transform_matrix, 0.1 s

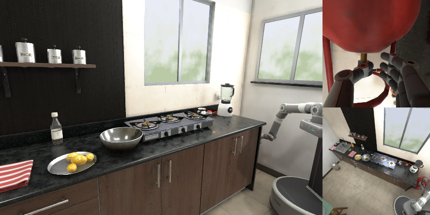R 335 -704 543, 71 -66 -24, 68 73 0, 17, tips 0 -20 175, 30 20 178, 0 20 178, -30 21 178. Base. Camera 1225 1495 1346, 10 -97 -21, -99 -10 1
matrix: -0.175 0.684 0.708 0.335 0.164 0.730 -0.664 -0.704 -0.971 0.000 -0.240 0.543; gripper: 0.017; thumb: 0.000 -0.020 0.175; index: 0.030 0.020 0.178; middle: 0.000 0.020 0.178; ring: -0.030 0.021 0.178
base: 0.000 0.000 0.000

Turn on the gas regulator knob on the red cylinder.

matrix: -0.176 0.687 0.705 0.327 0.166 0.727 -0.666 -0.710 -0.970 0.000 -0.242 0.539; gripper: 0.020; thumb: 0.000 -0.023 0.176; middle: 0.000 0.021 0.178
